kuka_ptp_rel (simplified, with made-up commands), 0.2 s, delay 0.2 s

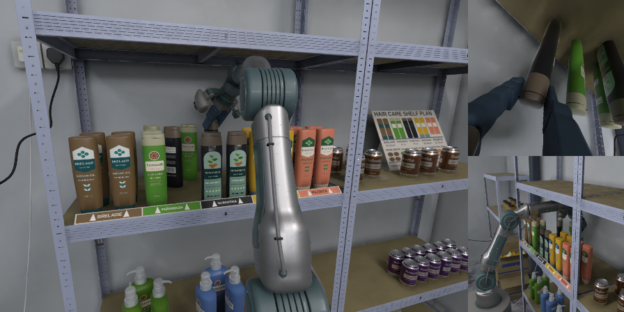R joints 9 19 66 30 62 -48, 716 -1 1226, 59 35 -73, -52 85 -1, 39. Torso joints 44. Base. Camera -299 193 1333, 93 -28 -22, -29 -96 1

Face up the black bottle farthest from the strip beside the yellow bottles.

PTP_REL {A1 -2.19, A2 -3.28, A3 4.63, A4 -7.07, A5 -4.93, A6 11.44}
GRIP(0.0)
